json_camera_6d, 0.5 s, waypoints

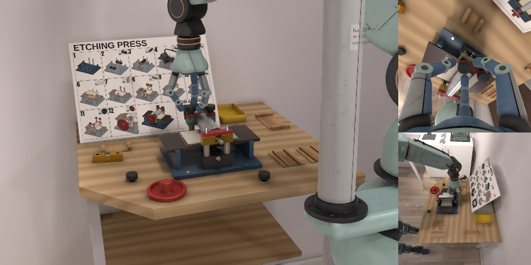R -21 -73 1153, 3 93 36, 95 -14 29, 38, tips 0 -27 146, 23 14 146, -23 14 146. Base. Camera 482, -2 -93 -36
{"arm": {"position": [-0.021, -0.073, 1.153], "rotation": [-0.320, -0.332, 0.887, 0.947, -0.141, 0.289], "gripper": 0.038, "thumb": [0.000, -0.027, 0.146], "index": [0.023, 0.014, 0.146], "middle": [-0.023, 0.014, 0.146]}, "base": [0.000, 0.000, 0.000]}

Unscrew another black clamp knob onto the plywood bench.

{"arm": {"position": [-0.021, -0.070, 1.154], "rotation": [0.507, -0.328, 0.797, 0.861, 0.160, -0.483], "gripper": 0.024, "thumb": [0.000, -0.021, 0.146], "index": [0.018, 0.010, 0.147], "middle": [-0.018, 0.010, 0.146]}, "base": [0.000, 0.000, 0.000]}
